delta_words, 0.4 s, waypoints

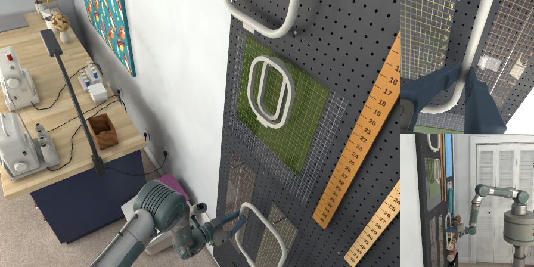R 163 1071 669, 85 3 53, -53 -1 85, 15. Camera 2148, 0 69 72, 100 -1 0

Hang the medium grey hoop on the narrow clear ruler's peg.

R right 16 away 9 tipnear 1 cw 1 close 15
